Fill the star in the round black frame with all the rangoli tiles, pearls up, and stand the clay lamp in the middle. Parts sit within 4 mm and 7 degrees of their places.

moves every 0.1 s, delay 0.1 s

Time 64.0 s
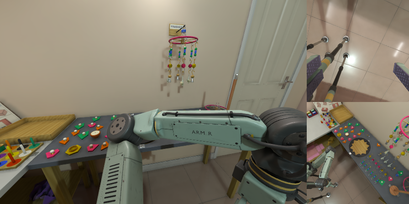C519 R556585286500600500585500553120e478549323 E468519

hold
R500497500
R500490500e500491500
R500482500e500482500
R500478500e500477500
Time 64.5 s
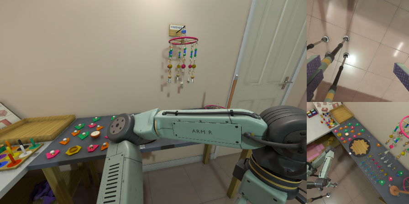C519 R556584286500600500585500553120e478550323 E468519

R500480500e500479500
R500485500e500483501
hold
R500499500
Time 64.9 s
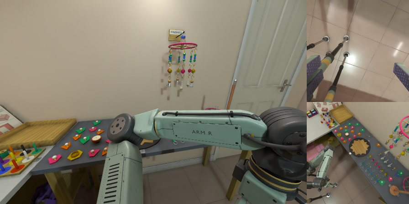C519 R556585286500600500585500553120e478550323 E468519

hold
hold
hold
R496499505
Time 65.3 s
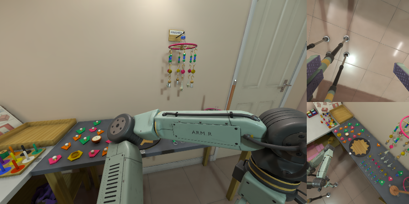C519 R556585286500600500585500553120e478549323 E468519

R491499513500501500500
R483498524500502500500e474504496
R475497533500503500500e462502491
R466497537500503500500e456508490
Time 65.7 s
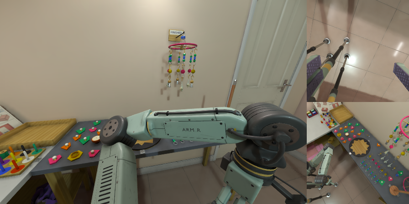C519 R551584293500600500586500552120e472551323 E468519

R461497538500503500500e452506485
R457497537501503500500e450500477
R454496534501503501500e450497472
R451497530500503501500e452496467
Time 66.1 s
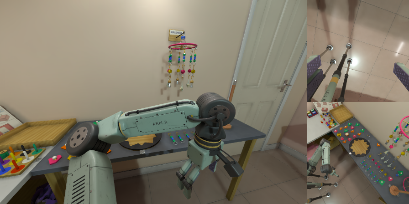C519 R533583309501600500588500547120e451553316 E468519

R450497526500503501500e457501468
R448497522501503500500e459502465
R447496518501503500500e460498459
R445496514501503501500e464496456
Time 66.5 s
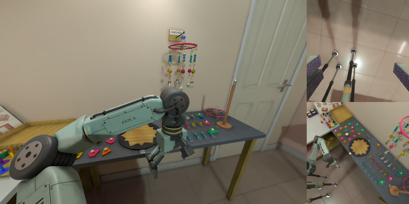C519 R511582320501600500590499543120e432554302 E468519

R445497510500503501500e468496454
R443497506500502501500e471495450
R443497502500502501500e475495449
R444497497500503501500e479496448
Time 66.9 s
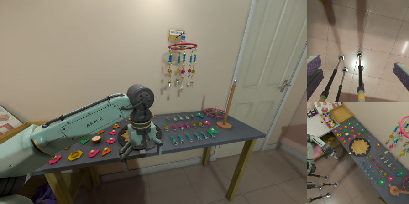C519 R487580324501600500592499540120e417552282 E468519

R444497493500503501500e483495446
R444497488500503501500e485499447
R445497484500503501500e489501448
R446497481500503501500e493501447
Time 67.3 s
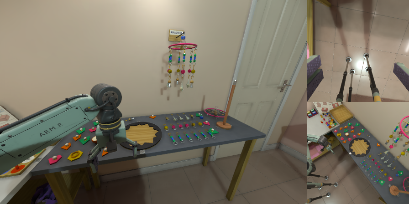C519 R463579320501600500594499535120e409552260 E468519

R448497477500503501500e498497445
R451496473500503501500e503494444
R453497470500503501500e506496446
R455497466500503500500e510497447
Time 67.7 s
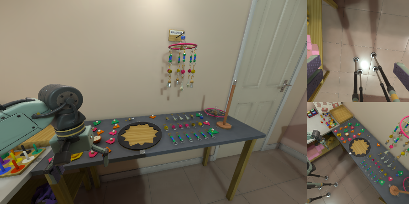C519 R441578310500600500595500531120e407551236 E468519

R458497464500503500500e515495447
R464497464499503501500e516496454
R469497466499503501500e516497461
R478498474e515495470
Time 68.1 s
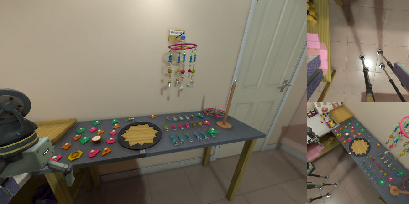C519 R424576294501600500596499526120e413550214 E468519

R487499483500501501500e511496481
R495500493500501501500e504499493
Re501500499
R500500500
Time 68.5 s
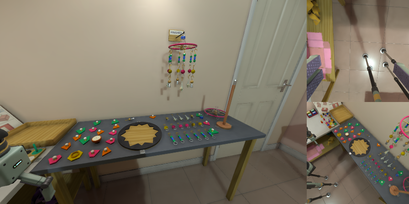C519 R419576288500600501597500524120e417550204 E468519

R500500500499500500500
hold
hold
Re494508503
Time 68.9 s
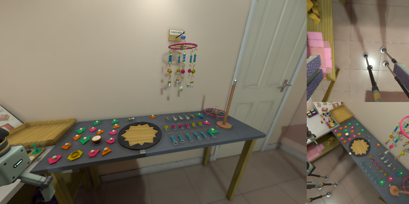C519 R419576288500600500597500524120e417549205 E468519

Re490513506
hold
hold
hold
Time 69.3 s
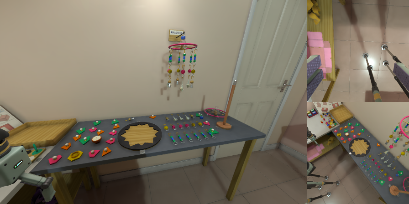C519 R419576288500600500597500524120e415553206 E468519

B502500500
B508498498
B519495496
B530491494
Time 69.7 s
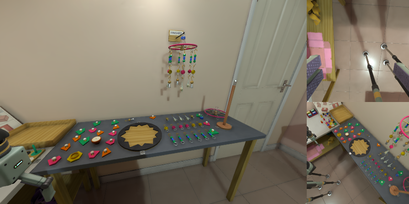C519 R419576288500600500597500524120e415553206 E468519

B541489492
B549486490
B557484489
B561483488
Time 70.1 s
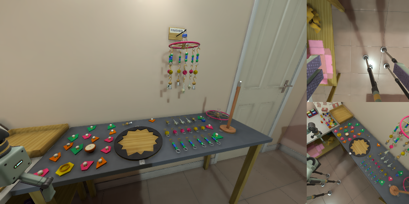C519 R419576288500600500597500524120e415553203 E468519

B563483488
B564482487
B562483487
B559484488
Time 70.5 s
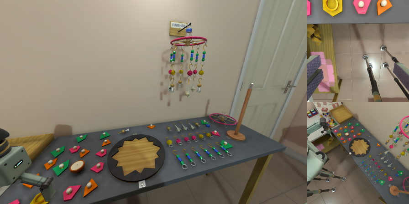C519 R419577288500600500597500524120e416553202 E468519

B554485489
B546487491
B537489493
B528492494
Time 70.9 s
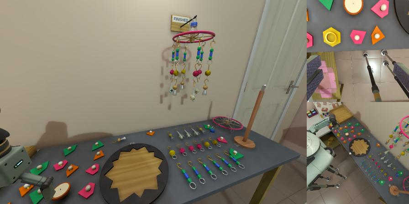C519 R419576288500600500597500524120e415553204 E468519

B516496496
hold
hold
hold
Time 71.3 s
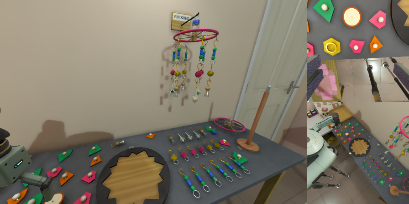C519 R419576288500600500597500524120e415553206 E468519

hold
hold
hold
hold
E509512
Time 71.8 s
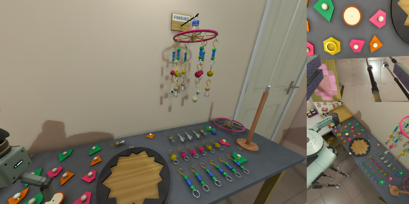C519 R419576288500600500597500524120e415553206 E468519

E528538
E550568
E565588
E564588
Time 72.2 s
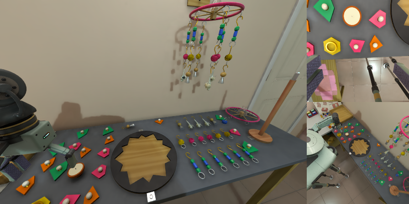C529 R427573299500600500599500512120e413549218 E475529

E547564
hold
hold
hold
